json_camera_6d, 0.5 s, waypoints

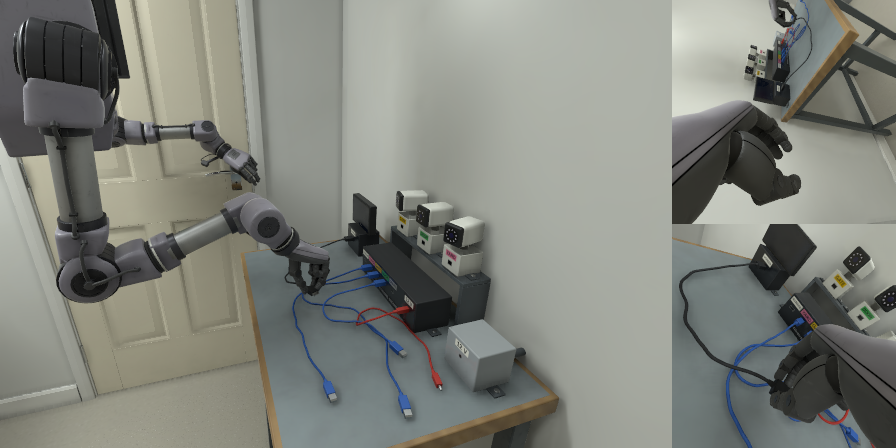R -62 146 847, 7 94 33, 76 -26 60, 14, tips 15 33 124, 22 61 125, 5 61 126, -12 43 56, -28 40 51. L -326 -168 1399, 51 65 57, -64 -16 75, 29, tips 15 -25 124, 22 -69 125, 5 -69 125, -11 -40 66, -27 -38 59. Base. Camera 514, 0 -93 -37
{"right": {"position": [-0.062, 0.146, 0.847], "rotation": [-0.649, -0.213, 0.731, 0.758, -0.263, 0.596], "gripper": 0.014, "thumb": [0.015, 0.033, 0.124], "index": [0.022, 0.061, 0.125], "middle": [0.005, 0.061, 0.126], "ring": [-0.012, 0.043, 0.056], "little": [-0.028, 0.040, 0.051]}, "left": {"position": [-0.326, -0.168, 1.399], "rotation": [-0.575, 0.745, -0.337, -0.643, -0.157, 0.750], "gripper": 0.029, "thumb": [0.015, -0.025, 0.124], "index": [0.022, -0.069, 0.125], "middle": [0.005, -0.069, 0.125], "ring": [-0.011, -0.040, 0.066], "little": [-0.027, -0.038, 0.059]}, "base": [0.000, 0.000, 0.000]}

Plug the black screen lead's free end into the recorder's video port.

{"right": {"position": [-0.029, 0.119, 0.913], "rotation": [-0.960, -0.032, 0.277, 0.267, -0.390, 0.881], "gripper": 0.000, "thumb": [0.020, 0.071, 0.105], "index": [0.021, 0.042, 0.117], "middle": [0.005, 0.041, 0.116], "ring": [-0.012, 0.043, 0.055], "little": [-0.027, 0.040, 0.051]}, "left": {"position": [-0.325, -0.168, 1.399], "rotation": [-0.575, 0.745, -0.337, -0.643, -0.157, 0.750], "gripper": 0.029, "thumb": [0.015, -0.025, 0.124], "index": [0.023, -0.069, 0.125], "middle": [0.005, -0.069, 0.125], "ring": [-0.012, -0.041, 0.065], "little": [-0.027, -0.038, 0.059]}, "base": [0.000, 0.000, 0.000]}
